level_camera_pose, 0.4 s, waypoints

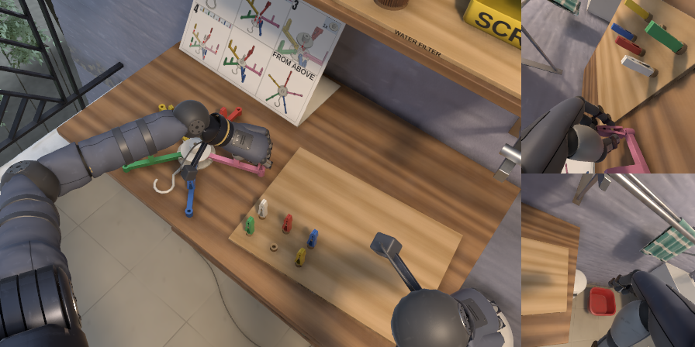R 278 674 199, 0 100 0, 92 0 40, 96, tips 15 -12 123, 21 106 124, 4 106 125, -13 107 122, -28 104 102. L 31 904 644, 21 89 40, -94 8 32, 0, tips 21 -43 123, 22 -72 128, 5 -36 72, -10 -40 66, -21 -39 60. Camera 957, 4 83 56, 100 -4 0
R570669300500600500592500540096t500500500i500500500m500500500r500500500l500500500 L508726411521589540406508532000t500500500i500500500m500500500r500500500l500500500

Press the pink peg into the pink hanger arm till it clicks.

L507730411520590540405507532000t501495498i500504499m500499501r500501501
